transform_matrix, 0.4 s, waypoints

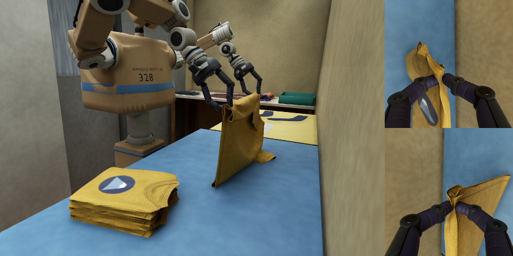R 509 -201 1070, 65 1 -76, -76 -1 -65, 1, tips 0 -2 144, 0 16 145. L 504 221 1070, 65 1 -76, 76 1 65, 0, tips 0 -2 143, 0 -18 144. Base. Camera 719 -834 1169, -44 86 -26, 89 46 2
right matrix: 0.014 -0.756 0.654 0.509 -1.000 -0.012 0.008 -0.201 0.002 -0.654 -0.757 1.070; gripper: 0.001; thumb: 0.000 -0.002 0.144; index: 0.000 0.016 0.145
left matrix: -0.016 0.756 0.655 0.504 1.000 0.011 0.011 0.221 0.001 0.655 -0.756 1.070; gripper: 0.000; thumb: 0.000 -0.002 0.143; index: 0.000 -0.018 0.144
base: 0.000 0.000 0.000

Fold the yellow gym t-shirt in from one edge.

right matrix: 0.014 -0.765 0.644 0.501 -1.000 -0.014 0.005 -0.201 0.005 -0.644 -0.765 1.061; gripper: 0.000; thumb: 0.000 0.024 0.126; index: 0.000 -0.024 0.120
left matrix: -0.016 0.761 0.648 0.494 1.000 0.012 0.010 0.221 0.000 0.648 -0.761 1.061; thumb: 0.000 -0.027 0.126; index: 0.000 0.019 0.122
